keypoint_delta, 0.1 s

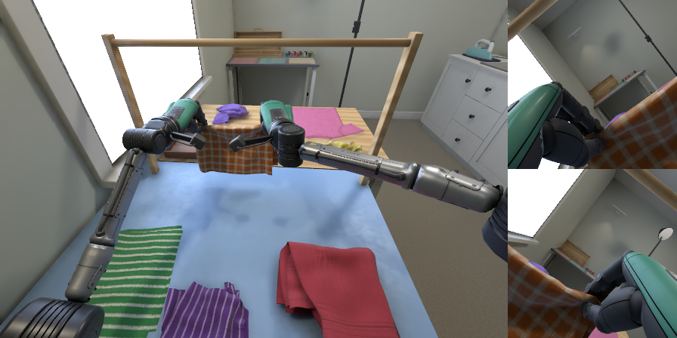R 28 285 577, -8 69 72, -8 -72 69, 0, tips 15 40 123, 21 53 126, 5 51 125, -12 48 120, -27 58 109. L -152 285 595, 18 70 70, -18 72 -67, 0, tips 14 -34 125, 22 -47 125, 4 -48 126, -12 -47 121, -27 -56 109. Base. Head 6 29. Camera 1285, -1 60 80, 100 2 0

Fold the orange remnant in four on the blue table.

R499514500500501501500501501t501514495i499489496m500496498r500500500l500500500 L499514499500501501500501501t501489497i499505498m501504499r499501499l500500500 B500500500
